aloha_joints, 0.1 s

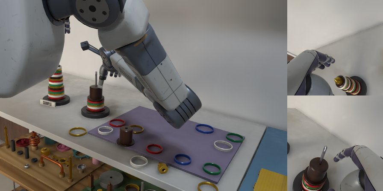R joints 30 30 -44 108 15 -63 59, 588 -85 155, 21 31 -93, 98 -3 22, 83, tips 15 15 108, 22 95 126, 4 131 118, -15 128 112, -33 114 95. L joints 83 31 -72 94 53 -85 58, 640 109 338, 0 0 -100, -100 0 0, 96, tips 15 12 123, 21 -106 124, 4 -106 125, -13 -107 122, -28 -104 102. Torso joints 802. Base. Camera -427 -375 468, 94 11 -32, 14 -99 7
[1.453, 0.549, -1.258, 1.641, 0.930, -1.492, 1.016, 1.00, 0.015, 0.012, 0.123, 0.021, -0.106, 0.124, 0.004, -0.106, 0.125, -0.013, -0.107, 0.122, -0.028, -0.104, 0.102, 0.526, 0.528, -0.767, 1.892, 0.264, -1.091, 1.022, 0.87, 0.015, 0.015, 0.108, 0.022, 0.095, 0.126, 0.004, 0.131, 0.118, -0.015, 0.128, 0.112, -0.033, 0.114, 0.095, 0.802, 0.000, 0.000, 0.000]

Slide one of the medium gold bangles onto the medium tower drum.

[1.455, 0.547, -1.258, 1.640, 0.929, -1.494, 1.016, 1.00, 0.015, 0.012, 0.123, 0.021, -0.106, 0.124, 0.004, -0.106, 0.125, -0.013, -0.107, 0.122, -0.028, -0.104, 0.102, 0.433, 0.546, -0.796, 2.009, 0.191, -1.130, 1.060, 0.87, 0.015, 0.016, 0.108, 0.022, 0.095, 0.126, 0.004, 0.131, 0.119, -0.015, 0.128, 0.113, -0.033, 0.115, 0.095, 0.801, 0.000, 0.000, 0.000]
